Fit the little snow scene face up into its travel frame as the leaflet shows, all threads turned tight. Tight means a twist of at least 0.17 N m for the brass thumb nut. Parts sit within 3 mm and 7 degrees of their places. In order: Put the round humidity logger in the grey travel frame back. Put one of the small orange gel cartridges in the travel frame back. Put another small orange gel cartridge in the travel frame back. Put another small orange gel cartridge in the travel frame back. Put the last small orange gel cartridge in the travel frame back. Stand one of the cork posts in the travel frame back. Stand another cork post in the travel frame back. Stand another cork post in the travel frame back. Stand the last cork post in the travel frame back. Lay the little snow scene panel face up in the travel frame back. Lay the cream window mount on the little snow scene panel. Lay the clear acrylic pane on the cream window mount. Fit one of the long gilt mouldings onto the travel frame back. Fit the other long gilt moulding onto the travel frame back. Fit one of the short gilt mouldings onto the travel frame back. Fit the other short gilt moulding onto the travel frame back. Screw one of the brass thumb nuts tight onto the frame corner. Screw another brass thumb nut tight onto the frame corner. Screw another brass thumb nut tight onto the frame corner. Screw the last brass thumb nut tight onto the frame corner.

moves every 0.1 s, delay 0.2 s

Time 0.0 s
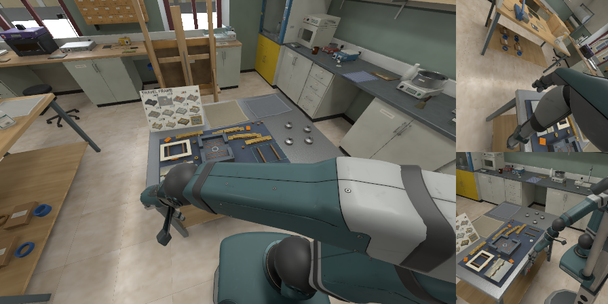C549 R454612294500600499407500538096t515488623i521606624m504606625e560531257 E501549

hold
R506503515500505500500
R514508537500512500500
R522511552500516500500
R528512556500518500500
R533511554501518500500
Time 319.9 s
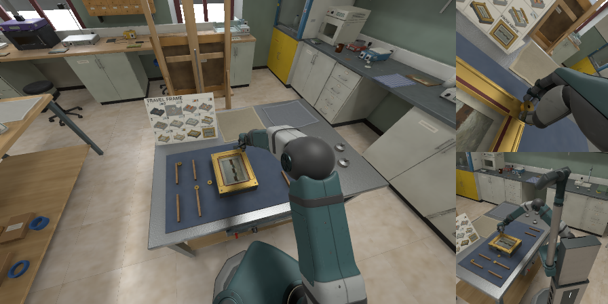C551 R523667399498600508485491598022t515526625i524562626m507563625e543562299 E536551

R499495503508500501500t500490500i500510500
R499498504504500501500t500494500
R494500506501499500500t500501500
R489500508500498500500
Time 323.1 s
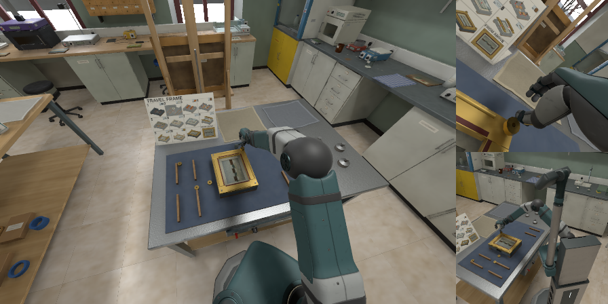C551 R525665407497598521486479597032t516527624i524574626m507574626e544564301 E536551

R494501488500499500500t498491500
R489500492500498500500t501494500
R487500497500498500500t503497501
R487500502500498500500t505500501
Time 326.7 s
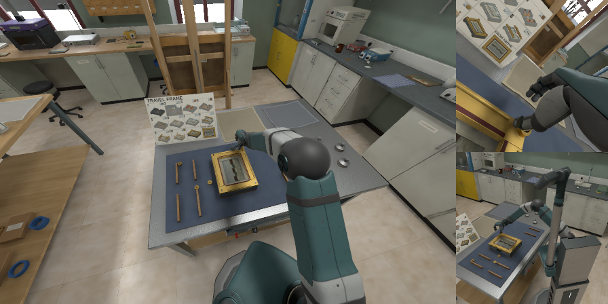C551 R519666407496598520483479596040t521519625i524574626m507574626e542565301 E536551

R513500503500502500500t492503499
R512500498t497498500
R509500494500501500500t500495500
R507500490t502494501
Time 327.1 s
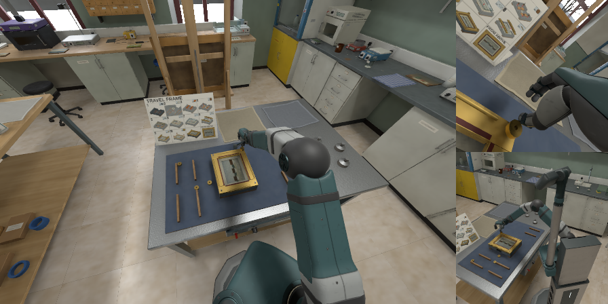C551 R524666408497598521486479597034t514525624i524574626m507574626e543566302 E536551

R504500488t502493501
R498500487t503491501
R493502488500499500500t503490501
R489503489500498500500t505489501
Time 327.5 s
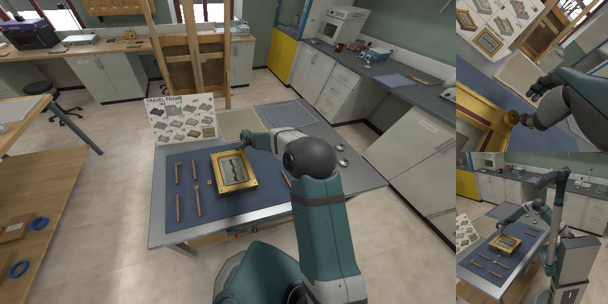C551 R525665405497598521486479597034t512525623i524574626m507574626e544563300 E536551

R490503489t508491502
R493504489499499500500t509493502
R499505493t506496501
R505505495500501500500t499503500
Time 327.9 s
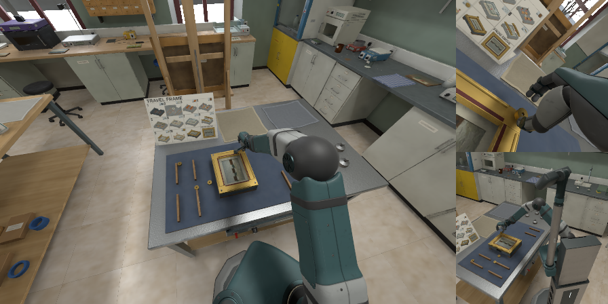C551 R521666400497598521483479596045t518514625i524574626m507574626e543561298 E536551

Rt497505499
R502501499t497505499
hold
hold
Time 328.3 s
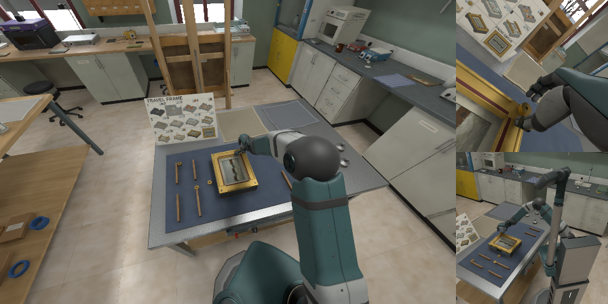C551 R523667399497598521484479596041t516518624i524574626m507574626e543561298 E536551

R500497504
R498495508
R493496510500499500500
R489498509500498500500
R489499510
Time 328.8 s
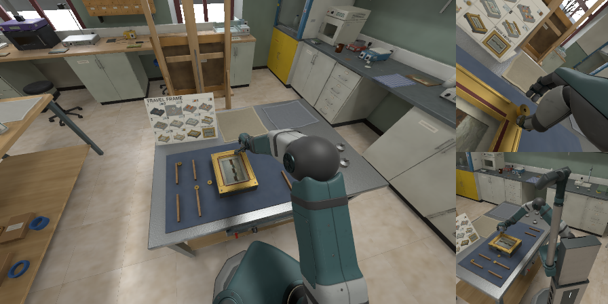C551 R522666401496598521484479597042t515518624i524574626m507574626e543562299 E536551

R492500512t501507500
R497501513t500510500
R501501513t498511499
R506501511501501500500t495510499
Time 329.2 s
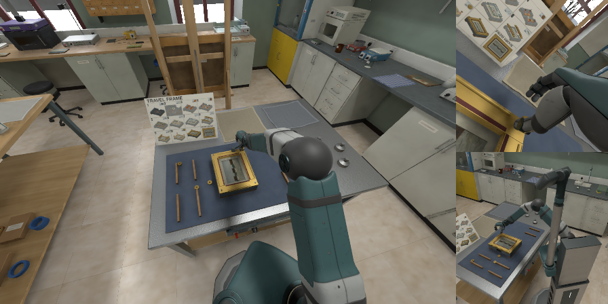C551 R518666405496598520483480596046t518513625i524574626m507574626e542564301 E536551

R511501508t493507499
R513500504500502500500t492503499
R512500498500502500500t497498500
R509500494t501495501
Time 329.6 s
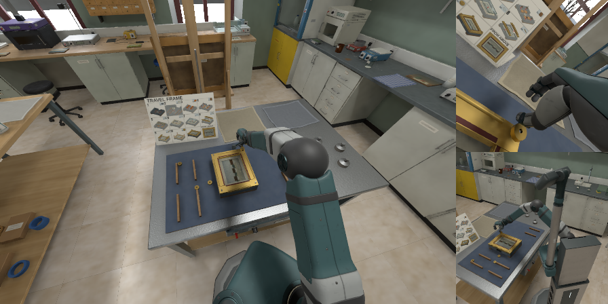C551 R522666409497598520485479597034t514525624i524574626m507574626e543566302 E536551

R507500491t502495501
R504500488t502493501
R498500487t502492501
R493501488499499500500t503491501
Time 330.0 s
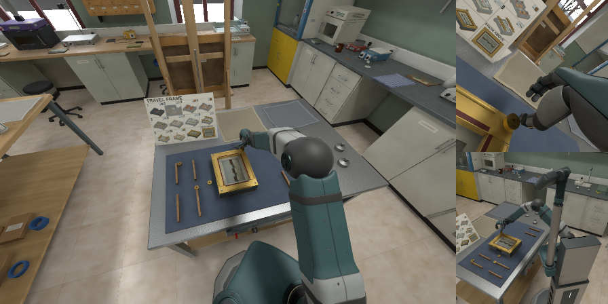C551 R525666406497598521486479597034t513525624i524574626m507574626e544564300 E536551

R489502491499498500500t506490501
R486503495500498500500t508491501
R485504500500498500500t509493501
R488505506t509495501
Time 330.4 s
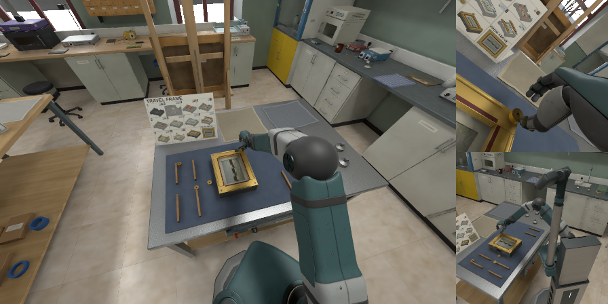C551 R522665403497598521484479596040t510519624i524574626m507574626e542562299 E536551

R491506509
R497505511t507501501
R502502513t502504500
R507500510501501500500t499505500
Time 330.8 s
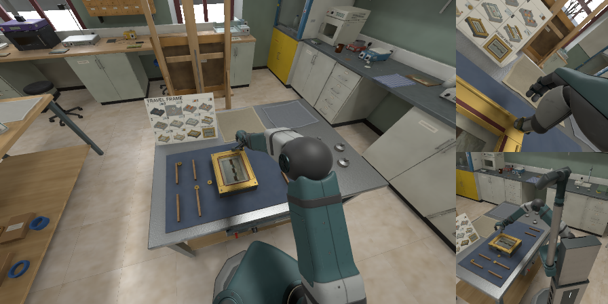C551 R518666405496598520482480596047t520512625i524574626m507574626e541564301 E536551

R510499507500502500500t496505500
R512499504500502500500t494505500
R514499499500502500500t489504500
R512499493t487500500
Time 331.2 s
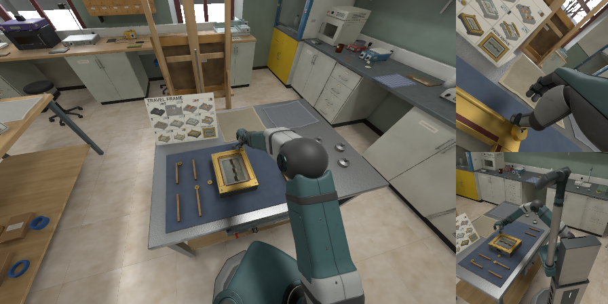C551 R521666409497598520484479597041t527518625i524574626m507574626e543566302 E536551

R508501488500501500500t489496500
R503502487500500500500t491493500
R498502487t494490501
R494502488500498500500t497490501
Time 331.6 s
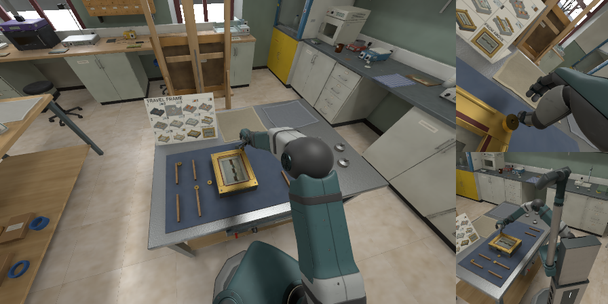C551 R525666406497598521487479597032t514527624i524574626m507574626e544564301 E536551

R490502490t501489501
R490502489499498500500t504491501
R493502488t507494501
R499504491t507498501
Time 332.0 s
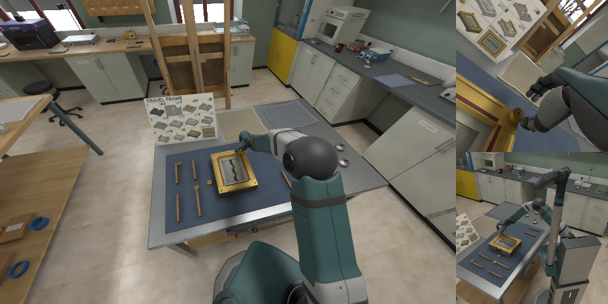C551 R522666402496598521485478596041t507518624i524574626m507574626e543562299 E536551

R504505495t504503500
Rt502505500
R502501500500500500500
Rt500503500
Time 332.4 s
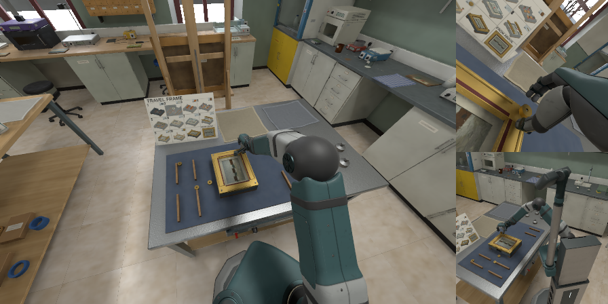C551 R522668399497598520484479597043t515516625i524574626m507574626e543561298 E536551

hold
hold
R500497503
R498494507
R494495509
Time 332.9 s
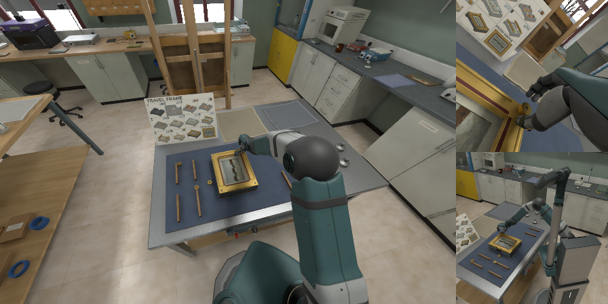C551 R523667399497598521484479597040t515519625i524574626m507574626e543561299 E536551

R489498509500499500500
R489500510500498500500
R492501511t501507499
R497501513501500500500t500509499
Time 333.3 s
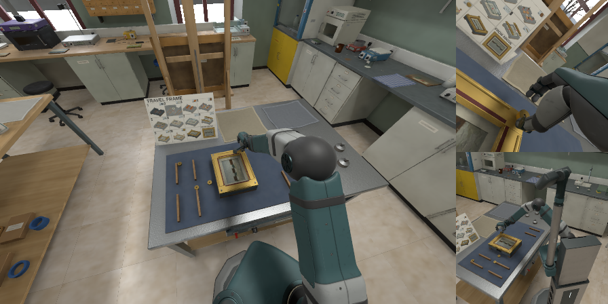C551 R520666403496598520483480596046t515513625i524574626m507574626e542563300 E536551

R501500514t498511499
R506500511501501500500t495510499
R511500508500502500500t493507499
R513500503500502500500t492504499
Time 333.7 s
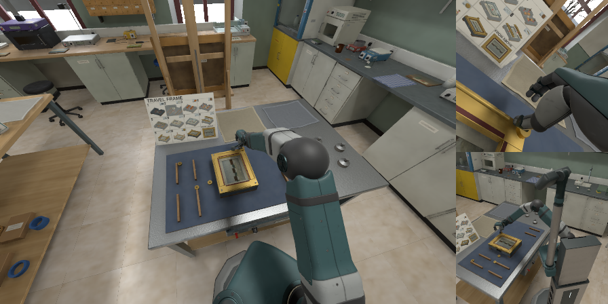C551 R519666407496598520483479596040t521519625i524574626m507574626e542566302 E536551

R512500498t496499500
R509500494500501500500t500495501
R507500491500501500500t501494501
R504500488t502493501
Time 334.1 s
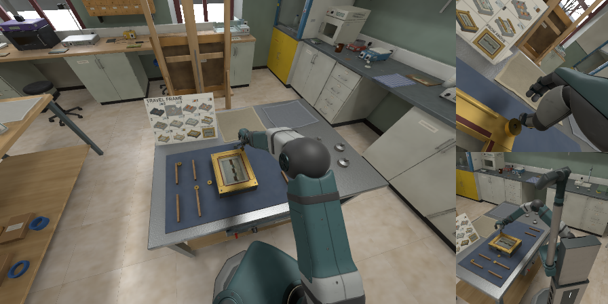C551 R524666408497598521486479597034t513525624i524574626m507574626e544565302 E536551

R498500487500499500500t502491501
R493501487t503490501
R489502491500498500500t505489501
R486503496500498500500t508490501
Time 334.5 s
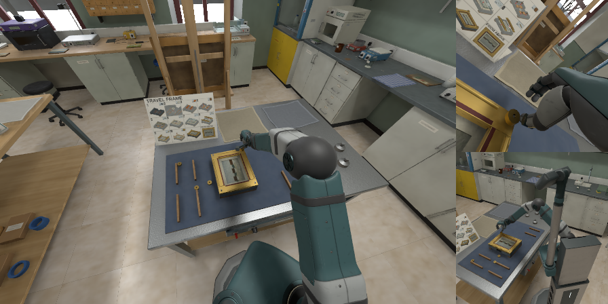C551 R524666404497598521485479597035t510524623i524574626m507574626e543562300 E536551

R486503499499498500500t507496501i500499500m500499500
R491501501t506505500i500497499m500497499
R496498500499499499500t505508500
R501498497497493492500
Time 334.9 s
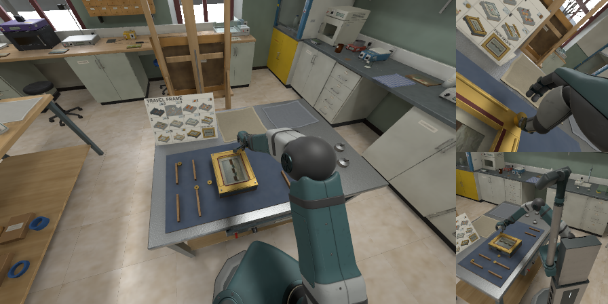C551 R520665403497598520482479596042t511517624i524573626m507574625e542562299 E536551

R504500495495487485500i500499500
R505503493493483482500t501504500m500499500
R504504492492483483500i500499500m500498500
R502509495495489490500t500499500i500501500m500500501
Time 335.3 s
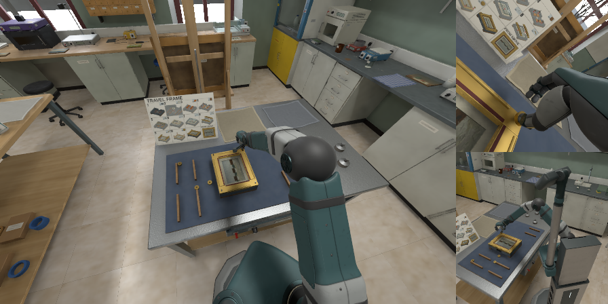C551 R521665401509598515467489594032t515524624i524571625m507571625e542562299 E536551

R501512498498496496500t500497501i500500501
R501509499
R500503500
R500501500500500500500
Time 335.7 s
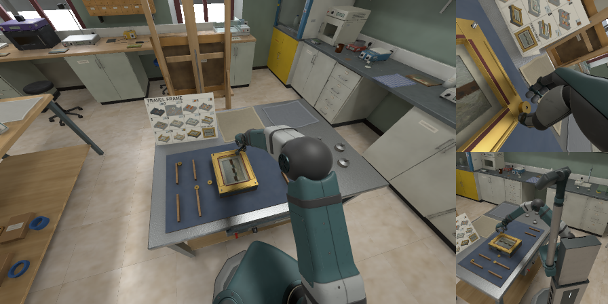C551 R523669399520597511454500589033t515524624i524571625m507571625e541563300 E536551

hold
R500500499t499498500
hold
Rt499505500i500494500m500494500
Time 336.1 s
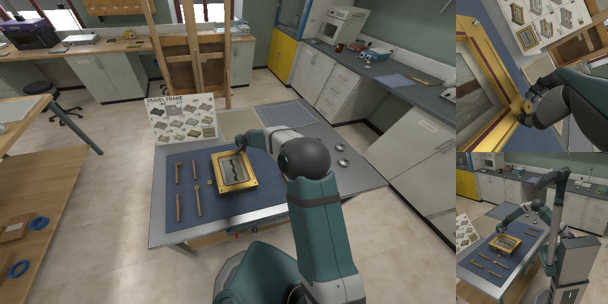C551 R522669399520597511454500589032t515524625i523571626m507571626e541564300 E536551

R500500499t500505500
Rt500505500i500494500m500494500
Rt500505500i500494500m500494500
Rt500499500i500494500m500494500
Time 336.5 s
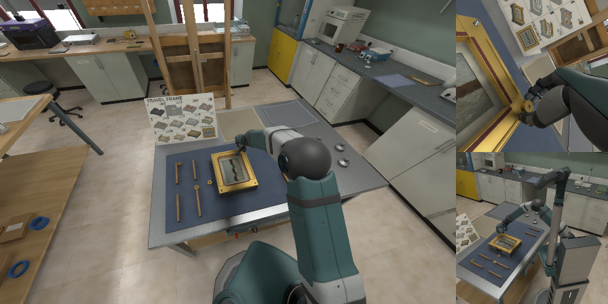C551 R522669398520597511454500589022t515528625i523565626m507565626e541563300 E536551

Rt500502499i500498499m500499499
Rt501512496i499495497m499495497
Rt502523492i498491496m499491495
R500500500499501501500t503528490i498487496m499488495
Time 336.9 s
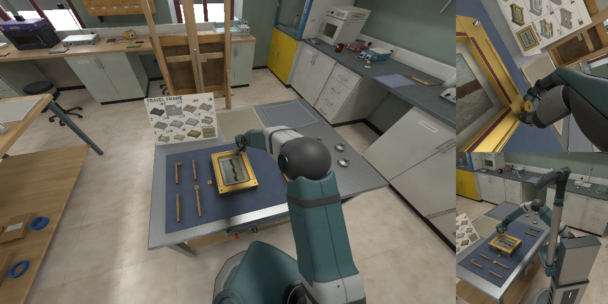C551 R522669398520597511454500589018t515529624i524562625m506563625e541563300 E536551

R501499501498505504500i498486496
R501499501497510507500
R502499501496514510500
R502499501496517511500
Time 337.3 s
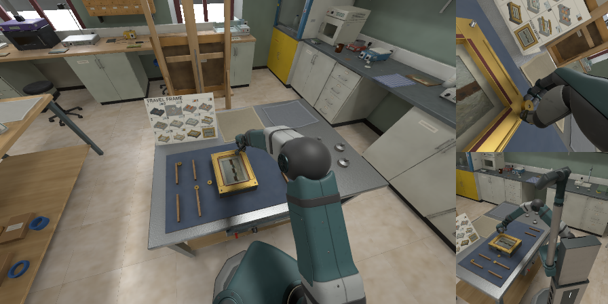C551 R522669398515599507461500592017t514530624i524561625m506562625e542564300 E536551

R503499501497517512500
R503499501498517512500
R503499501498516511500t507526490i498488495
R503500500499513509500
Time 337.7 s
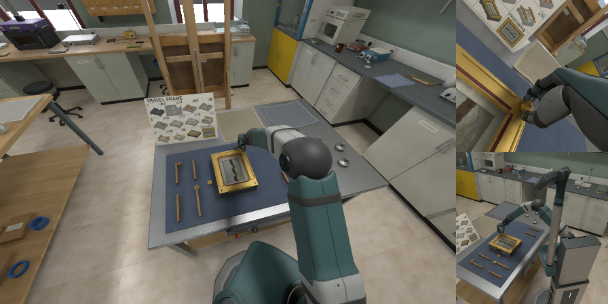C551 R523669398499600500485500599016t512530624i524561625m506562625e543564301 E536551

R502500500500508506500
R501499500500503502500
hold
Rt505520494i498490497m500491497
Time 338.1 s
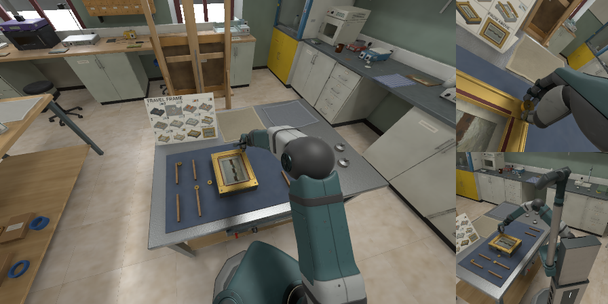C551 R523669399490600500498500600016t513531624i524561625m506562625e543564301 E536551

Rt502507498i499497499m500497499
Rt500499500i500501500m500501500
Rt500497500i500503500m500503500
Rt500496500i500505500m500505500
Rt501493500i500510500m500509500
Rt502495500i499507500m500506500
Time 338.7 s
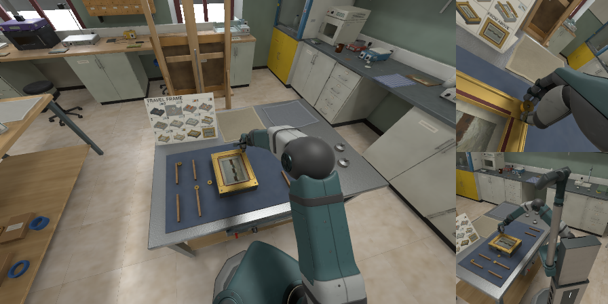C551 R523669399490600500498500600023t513527624i525565625m506565625e543564301 E536551

hold
hold
Rt501500500
hold
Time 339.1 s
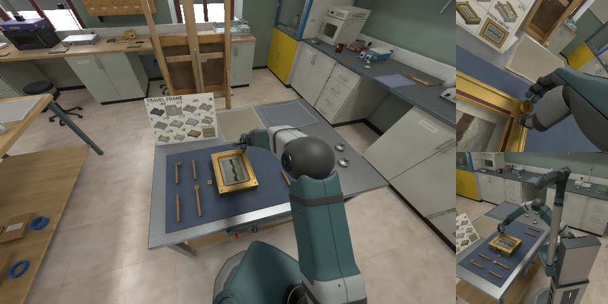C551 R523669399490600500498500600034t515522624i524571625m506571625e543564301 E536551

hold
R498500500502490493500
R497500499504479486500
R497500499506475483500
R497500499506475482500
R497500499506476482500
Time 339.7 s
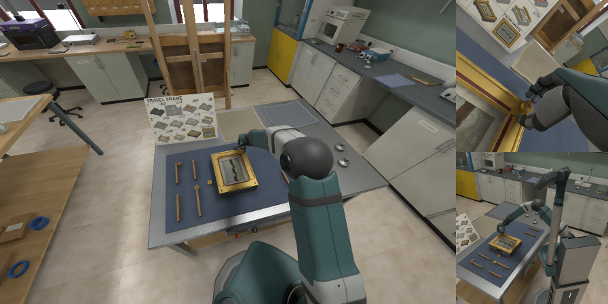C551 R523669399510599506469497595034t516523624i524571625m506571625e542564300 E536551

R497501498505477483500
R498501498503486489500t498499501
R500500499501495496500t499503501i500495500m501496500
Rt499503500
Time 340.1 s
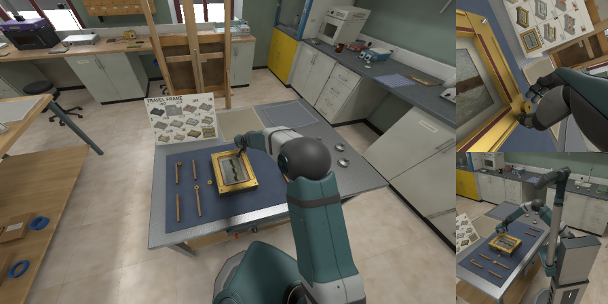C551 R522669398526595517445500584031t516525624i524571625m506571625e541563300 E536551

Rt499504500i500495500m500496500
Rt500505500i500494500m500495500
Ri500495500
Rt500499500i500494500m500495500
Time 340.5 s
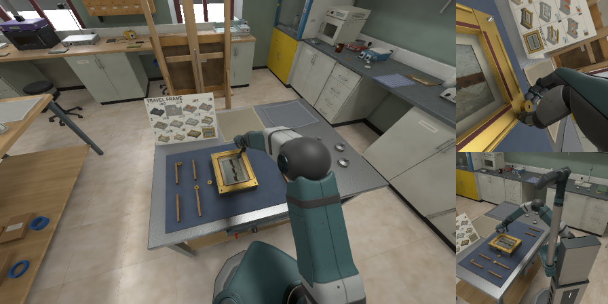C551 R522669398526595517445500583023t515528625i524565626m506566625e541563300 E536551

Ri500499499m500495500
Rt500507498i500497499m500499499
Rt502519495i499493498m499496498
Rt503528490i498488496m499491495
R500500500500501501500t503526491i498487496m499490496
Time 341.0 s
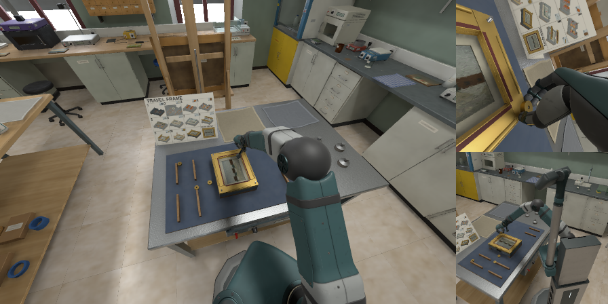C551 R522669398526595517445500584020t515528625i524563625m507563625e541563300 E536551

R500500502497507505500t502521493i498488496m500492497
R501500502494514510500t502524492i498487495m500491496
R502499502494519513500t503527490i498486495m500490496
R503499502494521515500t505528489m500489495
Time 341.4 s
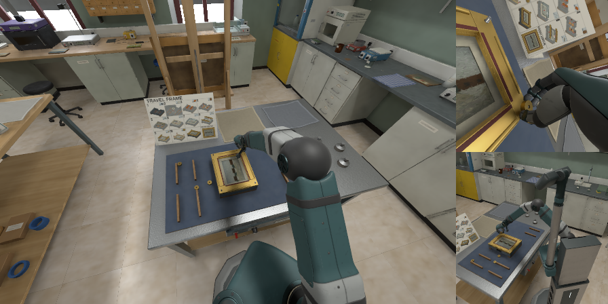C551 R522669399522597512451500587017t514530624i524562626m506562625e541564300 E536551

R503499502495522516500
R503499502496522515500t508528490
R503500501498521515500
R503500501499518513500
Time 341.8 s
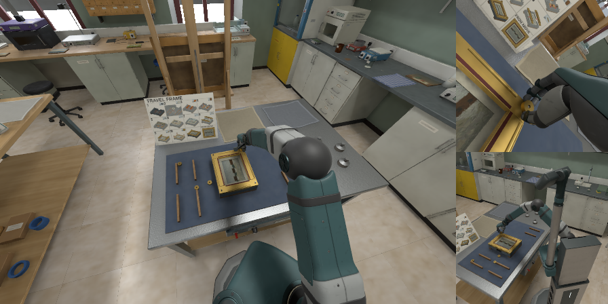C551 R522669399502600501480500598016t511530624i525560625m507562624e542564301 E536551

R502500500500511508500t510528490
hold
Rt511528489
Rt509521493i497491497m499491497
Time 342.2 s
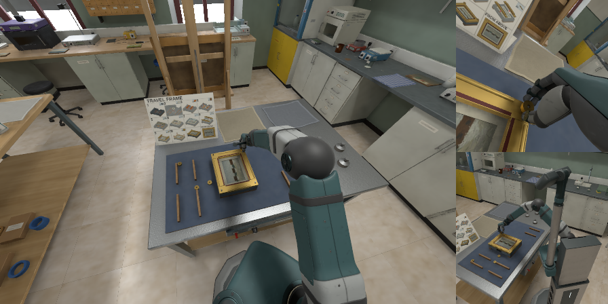C551 R523669399487599500501500600016t511530624i525560625m507562624e543564301 E536551

Rt503507498i499497499m500497499
Rt499499500i500501500m500501500
Rt500497500i501503500m500503500
Rt500496500i500505500m500505500
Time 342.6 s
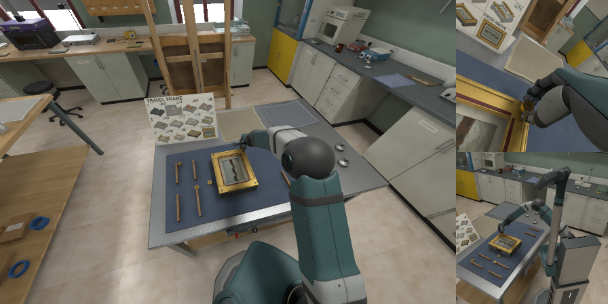C551 R523669399488599501501500600019t510529624i525561625m507563624e543564301 E536551

Rt503492500i500510500m500510500
Rt504494500i499508500m500506501
Rt504497500
Rt502500500
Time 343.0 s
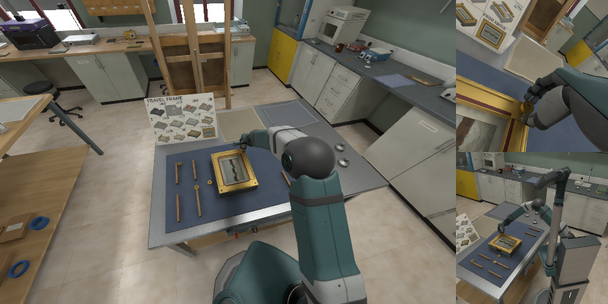C551 R523669399487599501501500600032t512523624i525569625m507571625e543564301 E536551

Rt501501500m499499500
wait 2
R499500500502490493500
R498500499504481486500
R497500499505478484500
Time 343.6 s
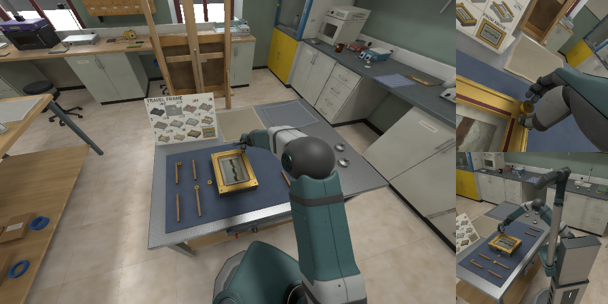C551 R523669399491600501496499600034t515522624i524572625m506571625e543564301 E536551

R497500499506478484500
R498500498506478483500
R498501498506477483500
R497501498506478483500
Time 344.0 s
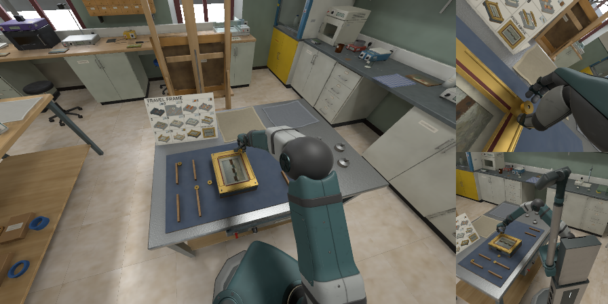C551 R523669399514599510463496593033t516523624i524572625m506571625e542563300 E536551

R497501498506480484500
R499501498504487490500t498497501
Rt499503501i500495500m500495500
hold
